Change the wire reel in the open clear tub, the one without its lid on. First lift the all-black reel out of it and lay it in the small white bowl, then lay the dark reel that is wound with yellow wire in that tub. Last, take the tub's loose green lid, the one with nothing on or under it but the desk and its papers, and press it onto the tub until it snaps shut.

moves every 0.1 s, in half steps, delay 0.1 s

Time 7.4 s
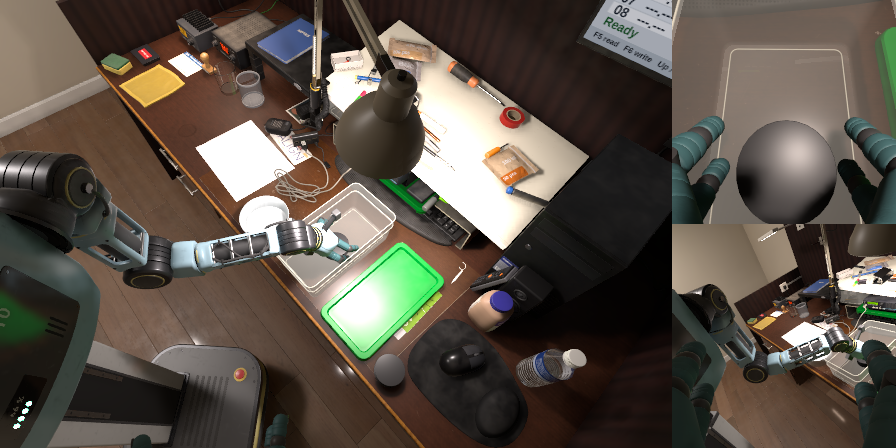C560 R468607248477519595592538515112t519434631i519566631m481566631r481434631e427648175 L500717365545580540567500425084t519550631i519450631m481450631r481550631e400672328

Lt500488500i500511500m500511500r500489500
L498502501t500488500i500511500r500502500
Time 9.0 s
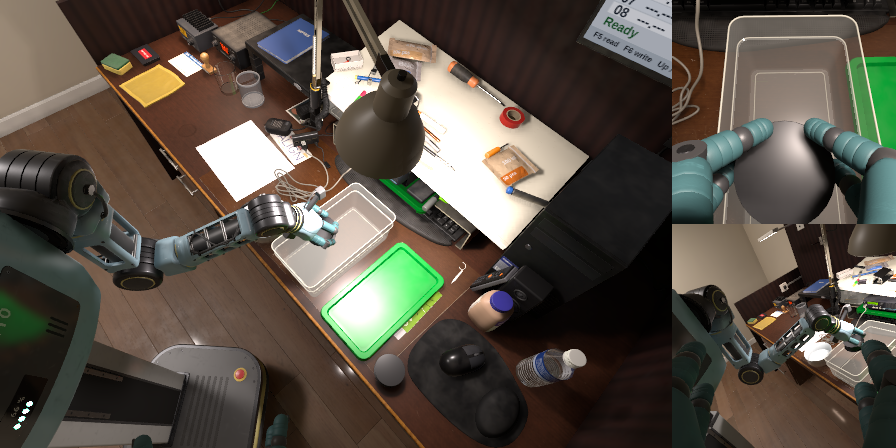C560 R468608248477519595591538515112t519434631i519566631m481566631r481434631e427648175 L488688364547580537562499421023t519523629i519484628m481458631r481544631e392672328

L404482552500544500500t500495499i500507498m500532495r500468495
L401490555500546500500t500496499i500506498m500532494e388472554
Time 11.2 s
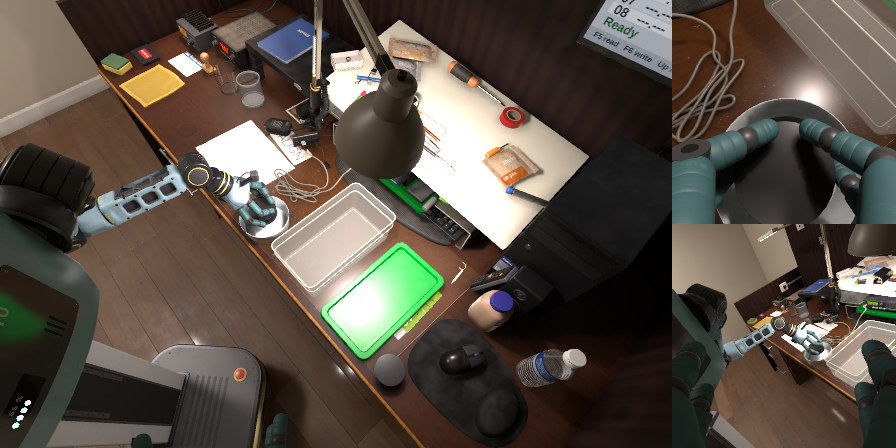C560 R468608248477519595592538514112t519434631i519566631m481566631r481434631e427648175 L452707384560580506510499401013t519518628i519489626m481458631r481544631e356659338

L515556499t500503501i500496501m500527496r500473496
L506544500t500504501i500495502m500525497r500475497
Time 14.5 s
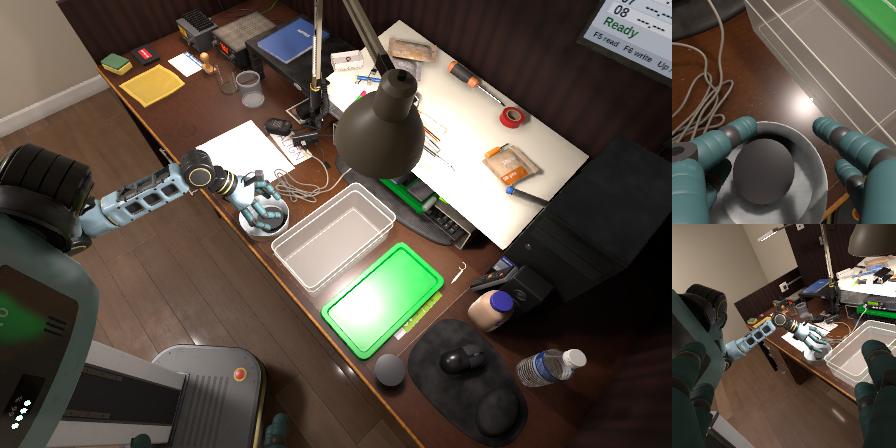C560 R468607248477519595592538515112t519434631i519566631m481566631r481434631e427648175 L458693376560580506509501400040t519529631i519472631m481449631r481549631e358660339

L580466386499510498500
L585482380499510498500
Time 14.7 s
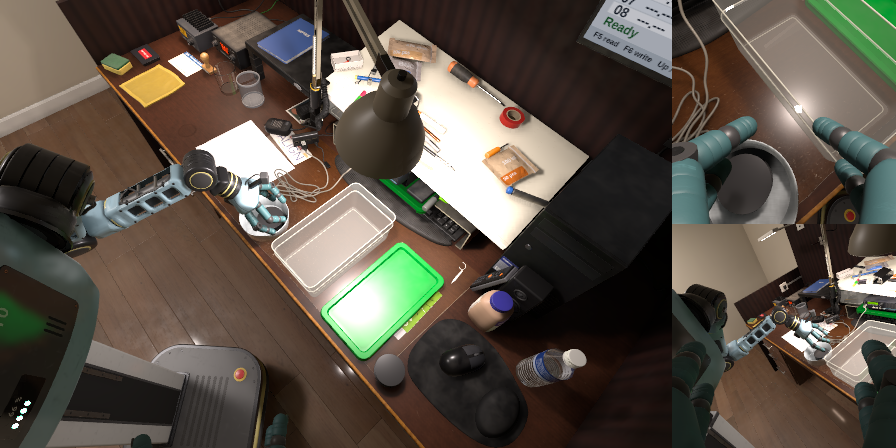C560 R468607248477519595592538515112t519434631i519566631m481566631r481434631e427648175 L464689367560580504506501400040t519529631i519472631m481449631r481549631e362663338

L584490378499510496500
L584496378499510496500
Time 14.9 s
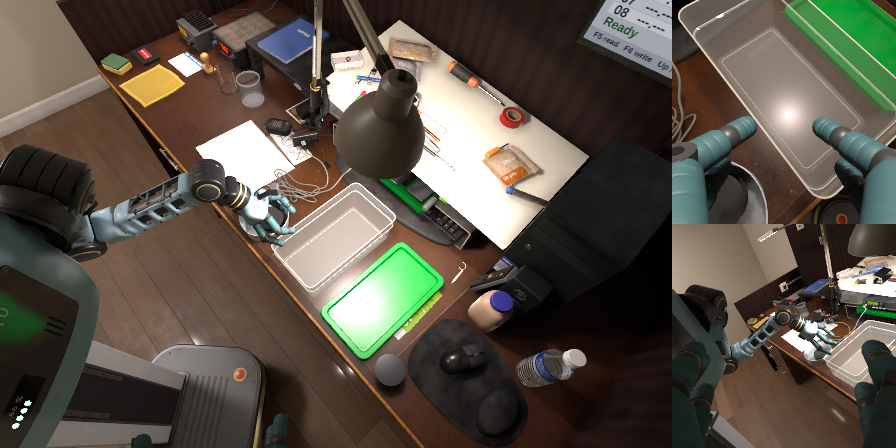C560 R468607248477519595592538515112t519434631i519566631m481566631r481434631e427648175 L471688358561580503504501400040t519529631i519472631m481449631r481549631e368666337

L581498377499510496500
L580500373499510498500
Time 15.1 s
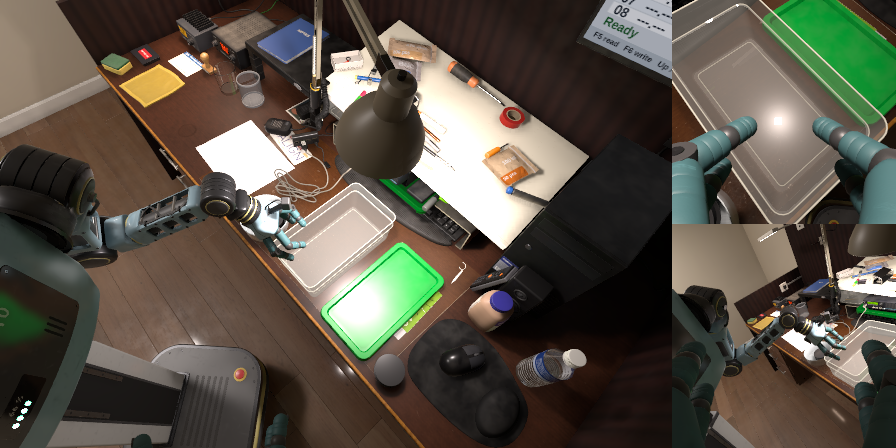C560 R468607248477519595592538515112t519434631i519566631m481566631r481434631e427648175 L478687348561579501502500400040t519529631i519472631m481449631r481549631e374668335

L577504372499510498500e576522464
L575506373501510497500e576518463
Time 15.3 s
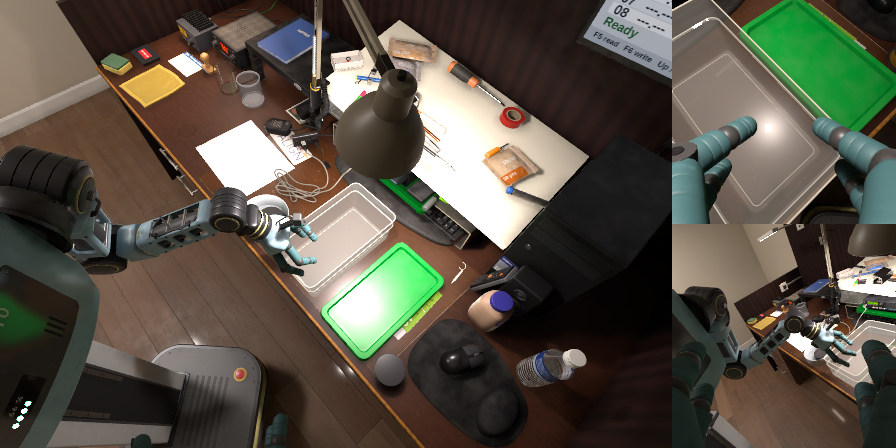C560 R468607248477519595592538515112t519434631i519566631m481566631r481434631e427648175 L484688338562579500499500400040t519529631i519472631m481449631r481549631e380670332

L575510373500510496500e574512459
L579514376499510496500
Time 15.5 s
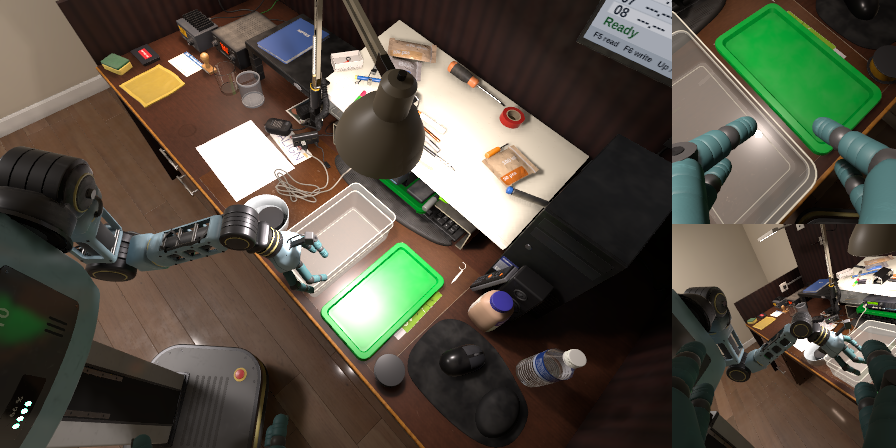C560 R468608248477519595592538515112t519434631i519566631m481566631r481434631e427648175 L489688330562579499497501400040t519529631i519472631m481449631r481549631e383671330

L582522379499510496500
L585528382499510498500
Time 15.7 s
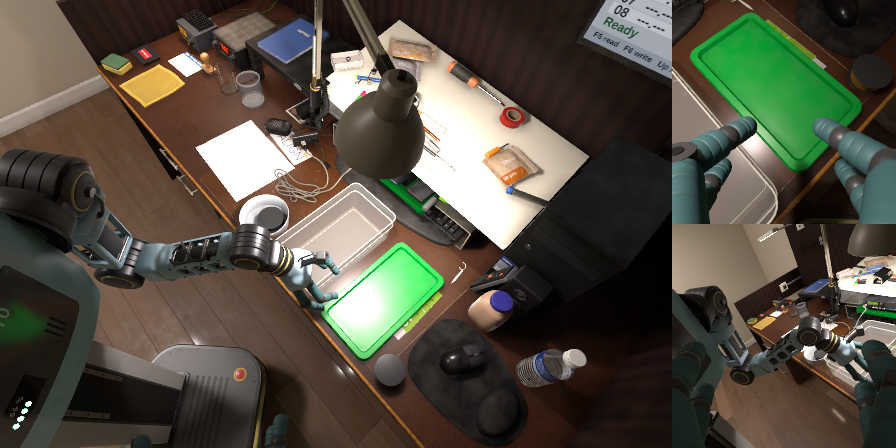C560 R468607248477519595592538515112t519434631i519566631m481566631r481434631e427648175 L497690318562578497494501400040t519529631i519472631m481449631r481549631e392672325

L587534385499510498500
L588540389499510498500
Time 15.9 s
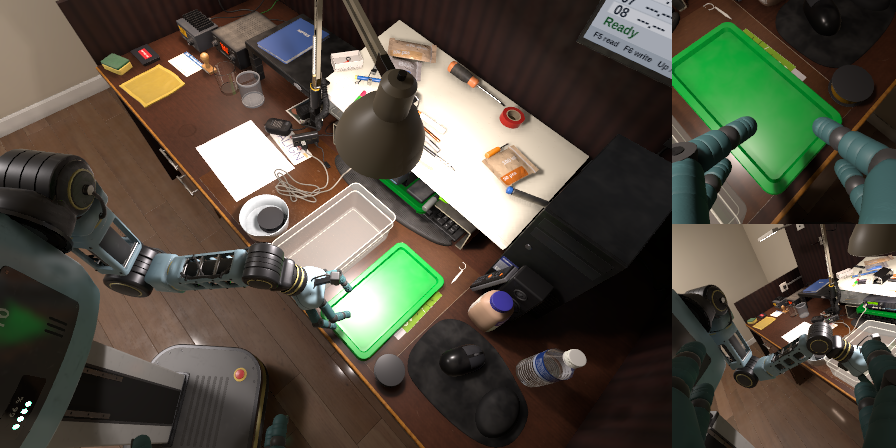C560 R468607248477519595592538515112t519434631i519566631m481566631r481434631e427648175 L504692309563578496492501400040t519529631i519472631m481449631r481549631e399671320

L590544393499510496500
L589544397499510496500e590476466
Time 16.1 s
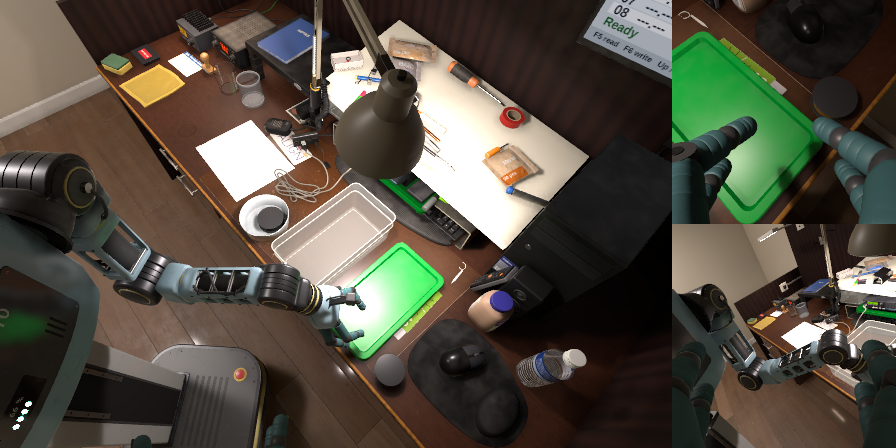C560 R468607248477519596592538515112t519434631i519566631m481566631r481434631e427648175 L512695300563578494490501401040t519529631i519472631m481449631r481549631e406670317

L582542407497510497500e589474485
L569536422e581474495
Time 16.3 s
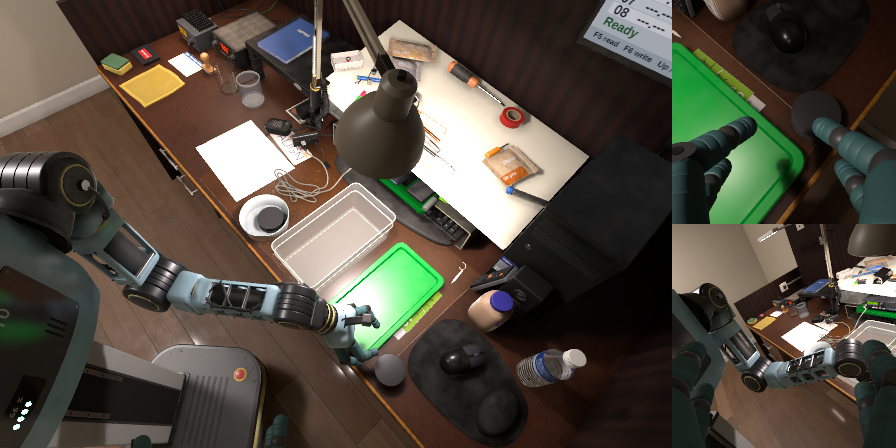C560 R468607248477519596592538515112t519434631i519566631m481566631r481434631e427648175 L519699291563577493487501401040t519529631i519472631m481449631r481549631e413668314

L545526451497506499500
hold
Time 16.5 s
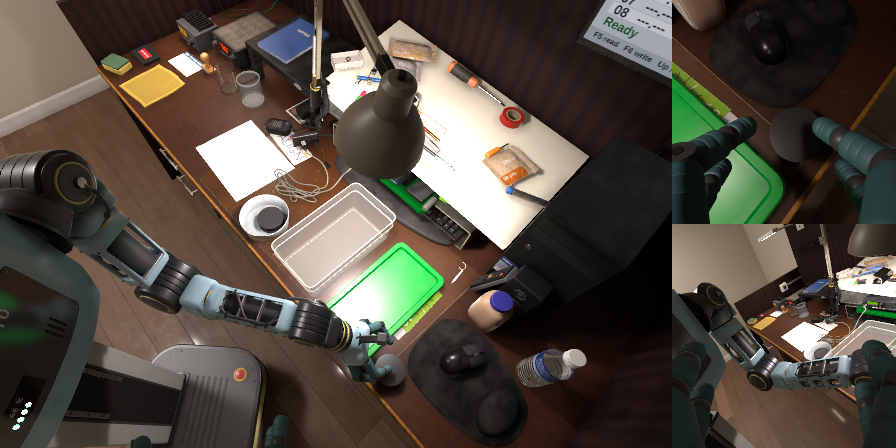C560 R468608248477519596592538515112t519434631i519566631m481566631r481434631e427648175 L525702285563577491485501401040t519529631i519472631m481449631r481549631e419666314

hold
hold
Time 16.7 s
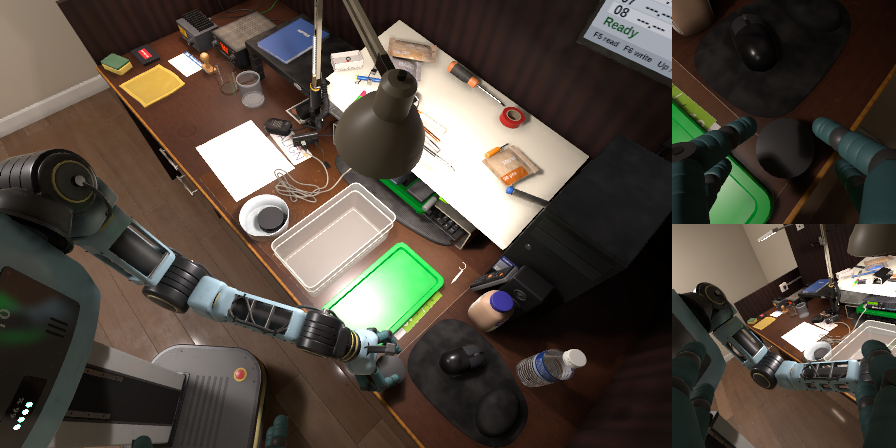C560 R468608248477519596592538515112t519434631i519566631m481566631r481434631e427648175 L527703283563577490484501401040t519529631i519472631m481449631r481549631e420666314

L498500501
hold
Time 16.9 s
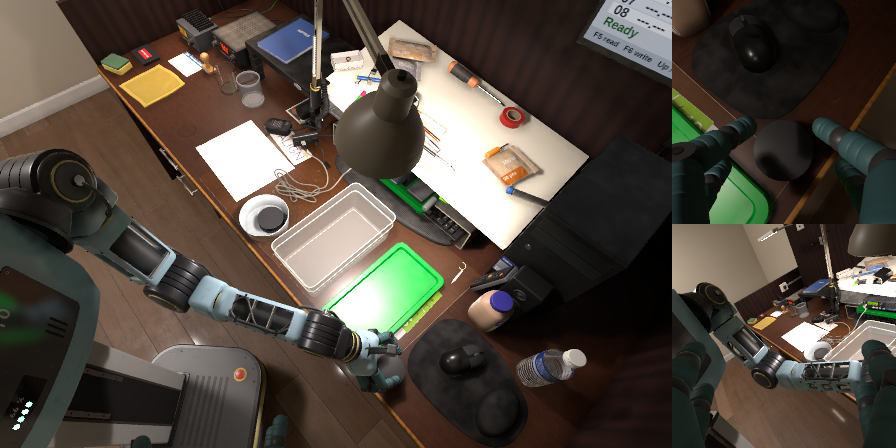C560 R468607248477519596592538515112t519434631i519566631m481566631r481434631e427648175 L527703283563577490484500401040t519529631i519472631m481449631r481549631e420666314

L500504500t500513500i500486500m500509500r500492500
L507522502500504500500t500522500i500477500m500499500r500502500
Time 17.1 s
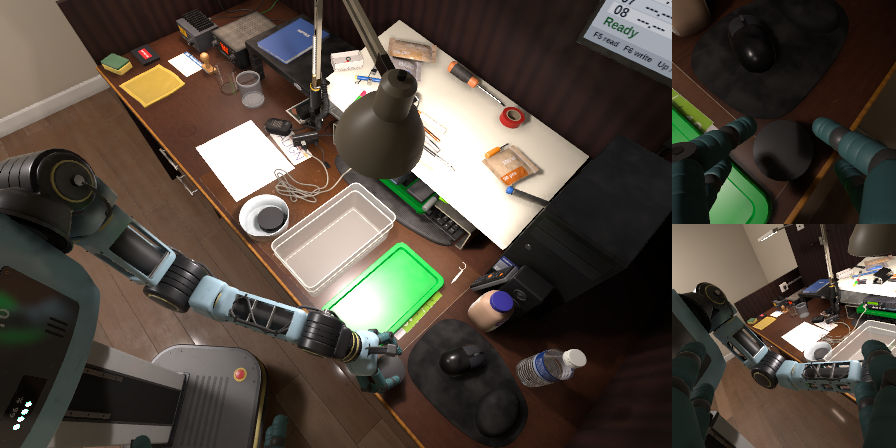C560 R468607248477519596592538515112t519434631i519566631m481566631r481434631e427648175 L527703283563577490484500401041t519529631i519472631m481450631r481549631e420666314

L514544503500508500500m500498500r500503500
L520560503
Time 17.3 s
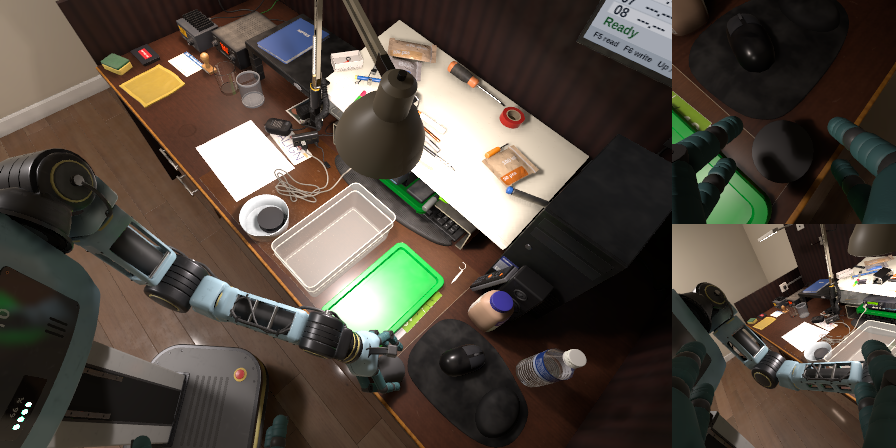C560 R468607248477519596592538515112t519434631i519566631m481566631r481434631e427648175 L528706283563577489482501402077t519547631i519455631m481451631r481549631e421665315

L522566500497506499500t500504500
L521560498
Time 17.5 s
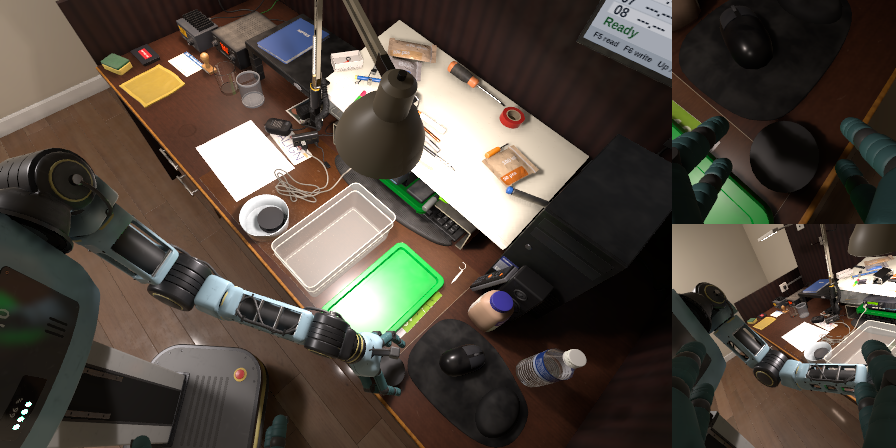C560 R468607248477519596592538515112t519434631i519566631m481566631r481434631e427648175 L530710283563577488481501402083t519550631i519451631m481450631r481550631e422665315

L516548498
L508530499i500499500
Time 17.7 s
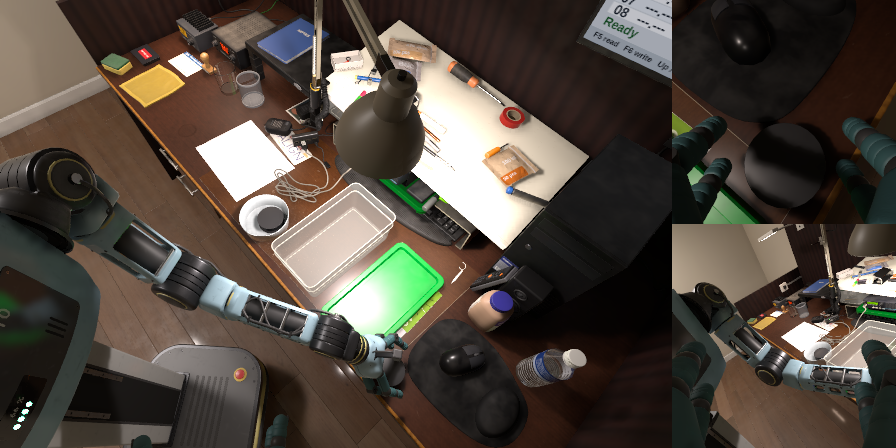C560 R468607248477519596592538515112t519434631i519566631m481566631r481434631e427648175 L532716282563577487480500402085t519551631i519450631m481449631r481551631e425664315

hold
hold
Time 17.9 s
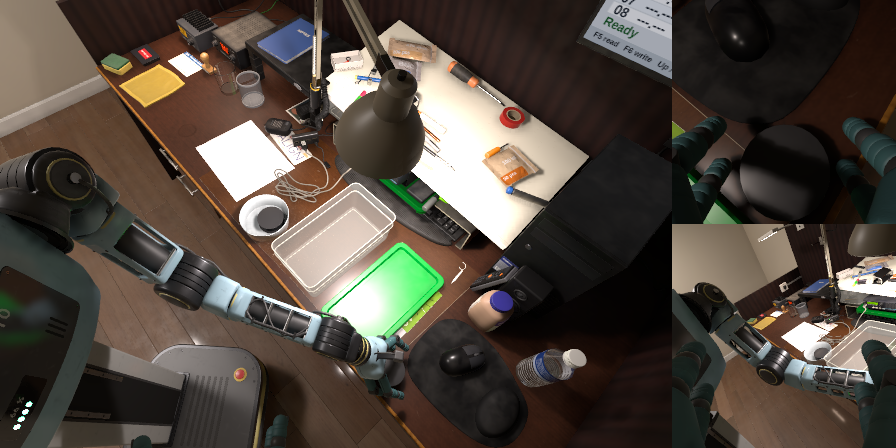C560 R468607248477519596592538515112t519434631i519566631m481566631r481434631e427648175 L532718282563576486479500402086t519551631i519449631m481449631r481551631e426663314

hold
hold
L498500501t500494500i500506500m500505500r500494500
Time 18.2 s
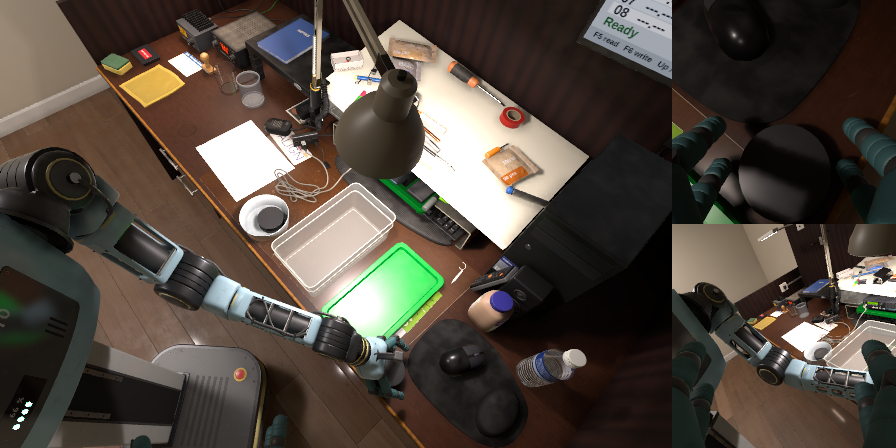C560 R468607248477519596592538515112t519434631i519566631m481566631r481434631e427648175 L532718282563576486479500402086t519551631i519449631m481449631r481551631e426663314

L498502501t500488500i500512500m500511500r500488500
L498504501t500489500i500512500m500511500r500488500
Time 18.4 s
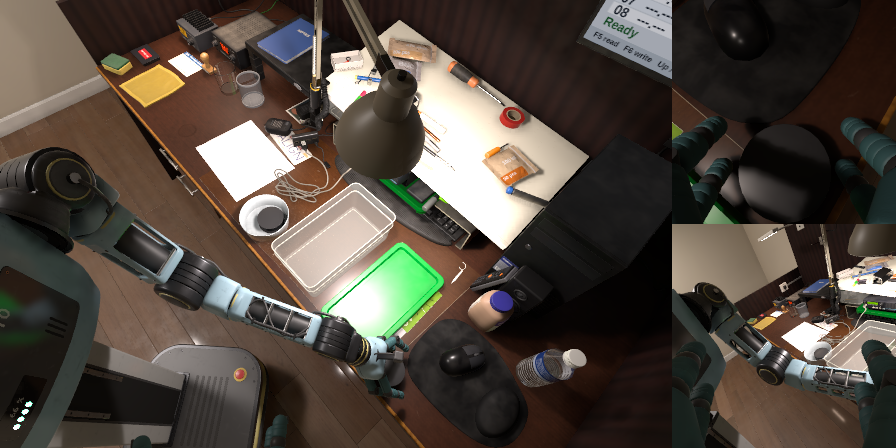C560 R468607248477519596592538515112t519434631i519566631m481566631r481434631e427648175 L532718282563576486479500402075t519545631i519454631m481454631r481546631e426663314

Lt500489500i500512500m500511500r500488500
L499500503t500488500i500512500m500511500r500493500
